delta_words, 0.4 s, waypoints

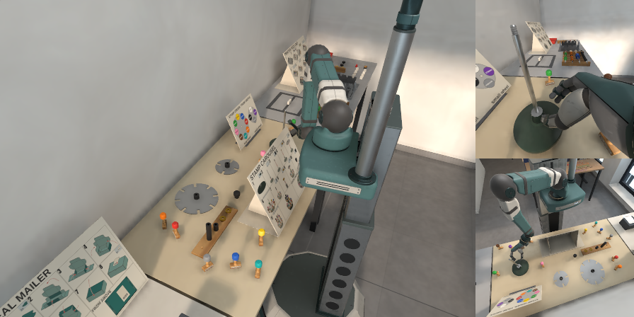R 289 1045 1574, -53 73 43, 63 0 78, 38, tips 15 21 124, 24 74 125, 6 74 125. Base. Camera 1139, 0 61 79, 100 -1 0

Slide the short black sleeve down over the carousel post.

R left 31 up 135 near 43 ccw 4 close 1t500499500i500499500m500498500 B500500500
